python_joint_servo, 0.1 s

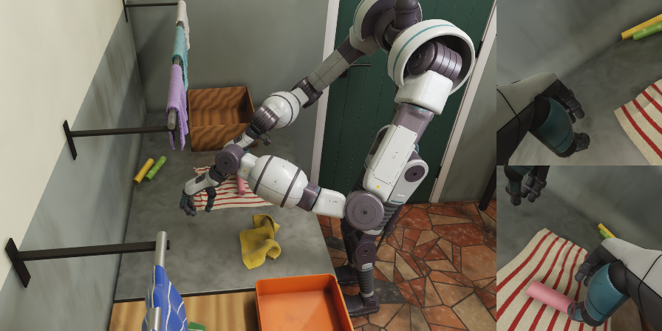R joints 36 25 -53 110 7 -85 57, 593 -6 862, 0 0 -100, 100 -1 0, 44, tips 21 26 153, 30 90 154, 6 90 154. L joints 34 28 -27 95 20 -74 28, 735 218 877, -1 0 -100, -100 -1 1, 29, tips 21 -33 153, 30 -83 154, 6 -83 154. Torso joints 566. Base. Camera 666 1351 1913, -7 -79 -60, -100 10 -1
right.servo_j([0.623, 0.432, -0.933, 1.922, 0.117, -1.492, 0.993])
right.gripper.move(0.044)
right.move_thumb(0.021, 0.026, 0.153)
right.move_index(0.030, 0.090, 0.154)
right.move_middle(0.006, 0.090, 0.154)
left.servo_j([0.598, 0.483, -0.480, 1.654, 0.347, -1.289, 0.487])
left.gripper.move(0.029)
left.move_thumb(0.021, -0.033, 0.153)
left.move_index(0.030, -0.083, 0.154)
left.move_middle(0.006, -0.083, 0.154)
torso.move(0.566)
base.move(0.000, 0.000, 0.000)

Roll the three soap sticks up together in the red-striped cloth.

right.servo_j([0.660, 0.417, -0.904, 1.874, 0.140, -1.499, 0.985])
left.gripper.move(0.030)
left.move_thumb(0.022, -0.033, 0.153)
left.move_index(0.030, -0.084, 0.155)
